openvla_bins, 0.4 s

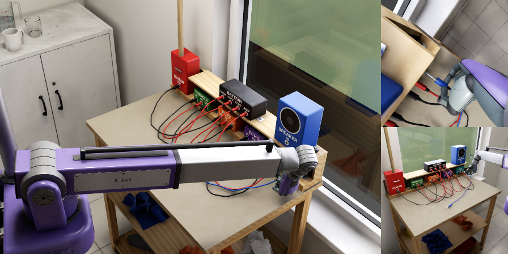R 297 178 1689, -47 -8 88, 28 93 23, 0, tips 17 37 104, 19 58 103, 7 33 70, -8 29 64, -17 31 57. Base. Camera 2053, 0 -80 -61

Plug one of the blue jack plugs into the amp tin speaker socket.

132 126 131 128 127 128 1 128 128 128 128 128 128 128 128 128 128 128 128 128 128 128 128 128 128
